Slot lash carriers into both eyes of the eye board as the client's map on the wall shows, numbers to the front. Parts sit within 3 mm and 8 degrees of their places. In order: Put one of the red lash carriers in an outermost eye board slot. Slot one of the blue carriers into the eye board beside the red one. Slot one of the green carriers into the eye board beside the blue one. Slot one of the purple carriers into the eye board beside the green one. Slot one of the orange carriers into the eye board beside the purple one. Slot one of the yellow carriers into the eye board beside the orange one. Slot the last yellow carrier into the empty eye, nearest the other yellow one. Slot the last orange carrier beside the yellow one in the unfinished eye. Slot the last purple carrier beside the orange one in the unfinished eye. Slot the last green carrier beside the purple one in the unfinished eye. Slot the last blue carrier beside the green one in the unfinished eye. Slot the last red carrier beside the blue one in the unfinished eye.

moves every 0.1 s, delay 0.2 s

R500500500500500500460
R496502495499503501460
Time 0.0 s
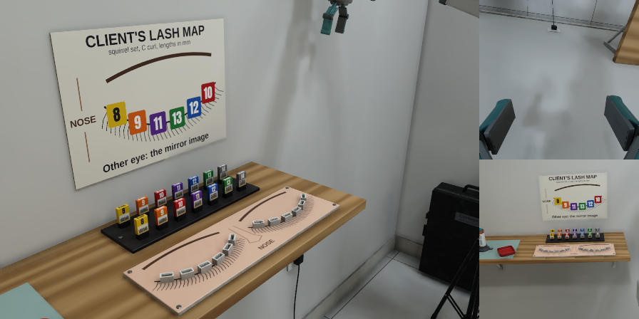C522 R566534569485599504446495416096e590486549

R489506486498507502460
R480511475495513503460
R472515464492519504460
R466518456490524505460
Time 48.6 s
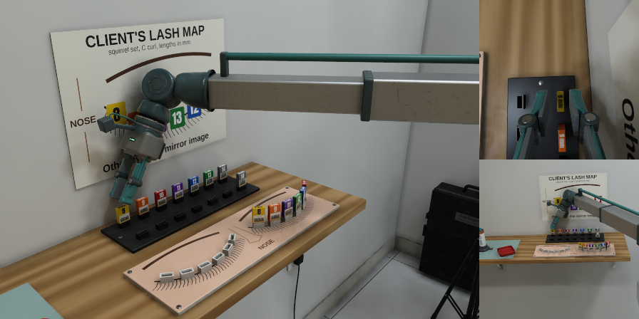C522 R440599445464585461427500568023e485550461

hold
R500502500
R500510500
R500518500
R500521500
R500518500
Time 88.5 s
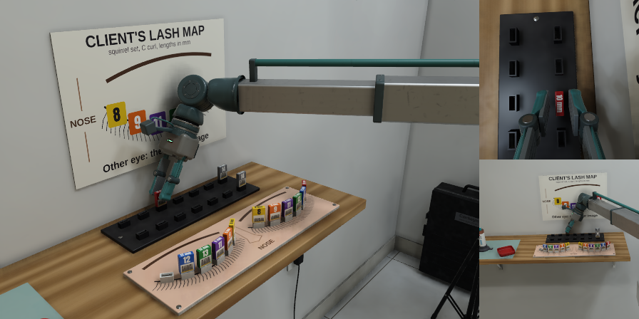C522 R456605462465586462427500568022e500556476

hold
hold
hold
R500498500
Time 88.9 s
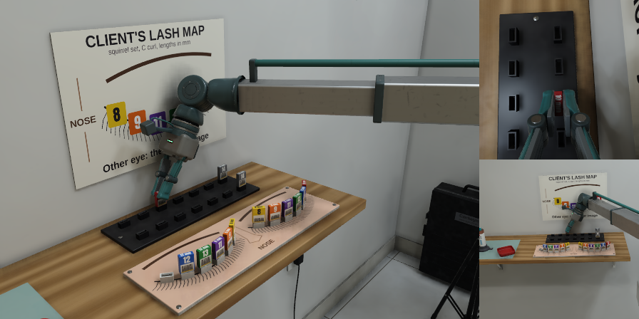C522 R456606462465586462427500568008e500556476

R500490500
R501480498500501500500
R503474487500505500500
R506472472500510500500
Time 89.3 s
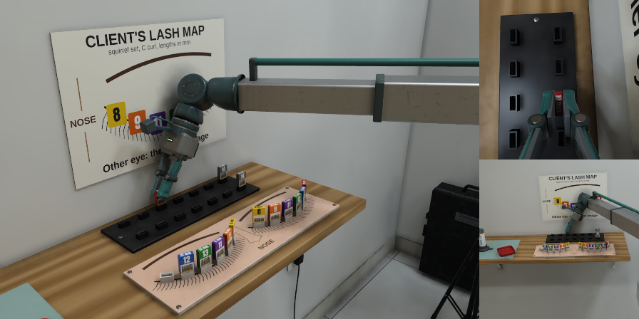C522 R456603462465586462427500568008e500554476

R509476454500517500500
R511482440500522500500
R513489432500525501500
R514494429500526501500
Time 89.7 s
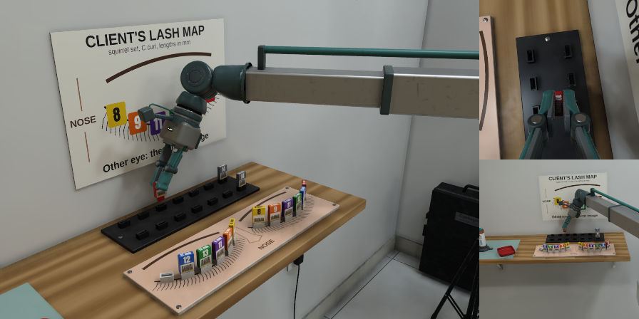C522 R459595450460586468438500579008e506547462

R514497429500526501500
R514500429500526500500
R514503429500525500500
R514506430500522500500
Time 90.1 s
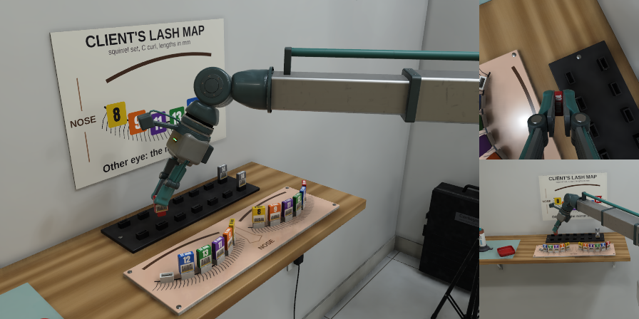C522 R463594428452586481463500593008e516545436

R513509436500516500500
R512512444
R509514458
R506514470
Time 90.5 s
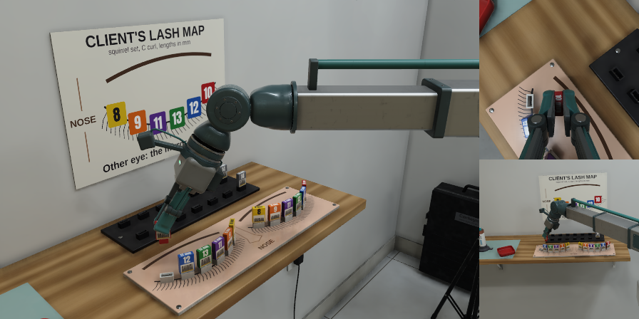C522 R468596407449586491482500598008e522548412

R503511483
hold
hold
hold
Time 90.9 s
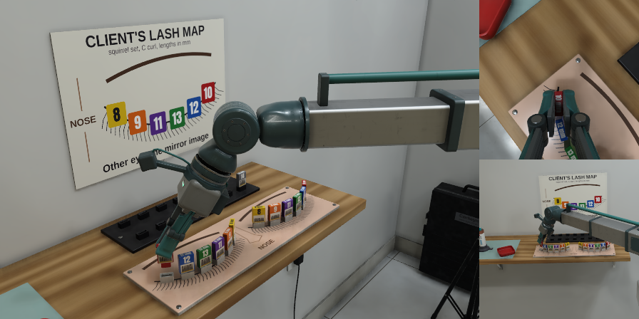C522 R469600399449586492483500599008e523551405

hold
R500504500
R500508500
R500511500
R500512500
R500512500
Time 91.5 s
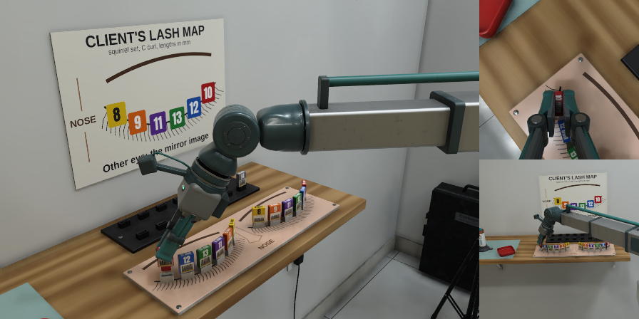C522 R469602399449586491483500599008e523553405

R500512500
hold
hold
hold
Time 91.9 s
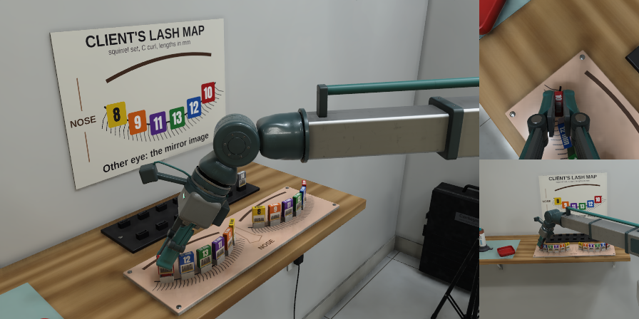C522 R469605399449586491483500599008e523556405

R500502500500500500514
hold
hold
hold
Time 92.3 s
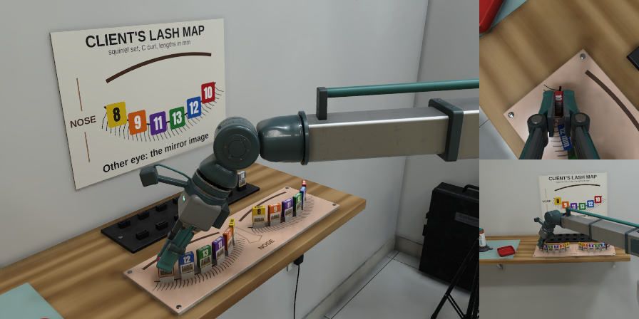C522 R469606399449586491483500599013e523556405

R501495500
R500488500
R502478501500500500540
R505469502500500500540
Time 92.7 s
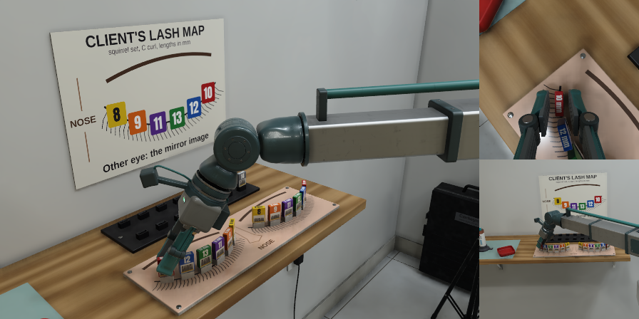C522 R469606399449586491483500599022e523555405

R512463506500500500540
R520458509500500500540
R526459512500500500540
R527463512500500500540
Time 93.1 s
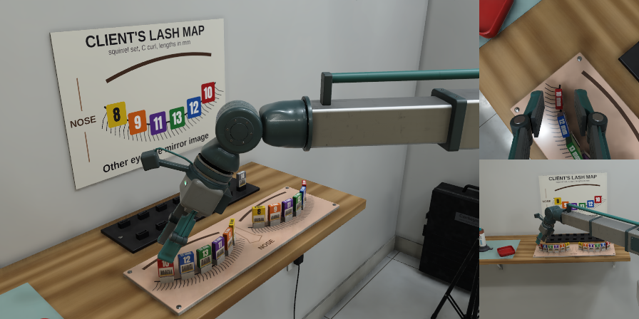C522 R471596400449586491483500599048e526546406

R523470511500500500528
R517477508
R511484505
R506491503
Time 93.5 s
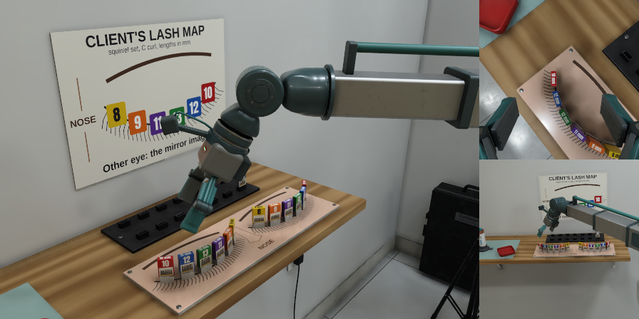C522 R479584404449585491483500599096e534536409

hold
hold
hold
hold
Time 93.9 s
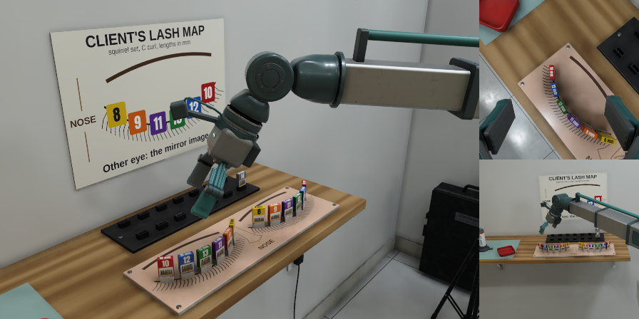C522 R481581405449586491483500599096e536534410

hold
hold
hold
hold
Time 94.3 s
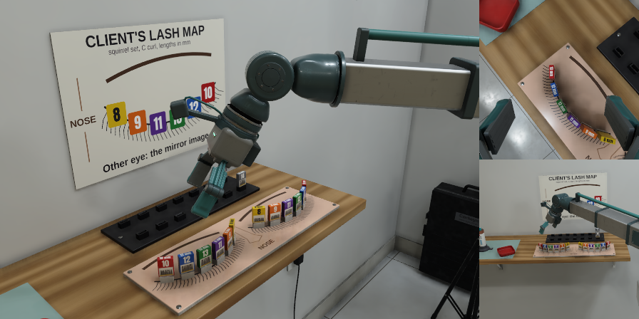C522 R482581405449586491483500599096e536534410

hold
hold
hold
hold
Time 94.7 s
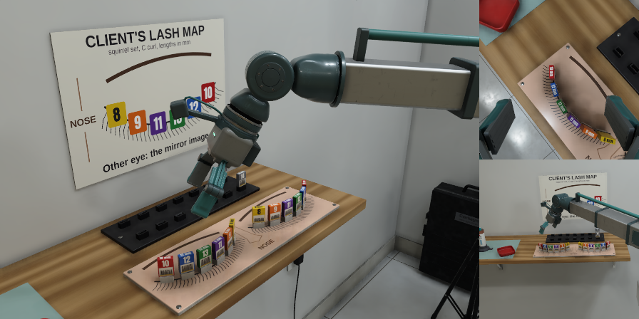C522 R481581405449586491483500599096e536534410

done
